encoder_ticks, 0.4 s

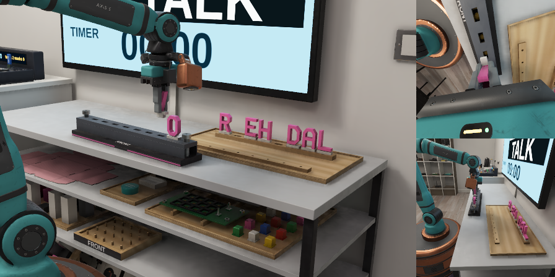R joints -16 -17 122 0 75 79, 460 112 141, 0 0 -100, 90 44 0, 14. Base. Camera 14 -1197 416, 40 88 -25, 91 -41 3
1870,1857,3432,2047,2901,2950,14,0,0,2048

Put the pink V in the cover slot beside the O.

1869,1869,3477,2047,2845,2950,0,0,0,2048
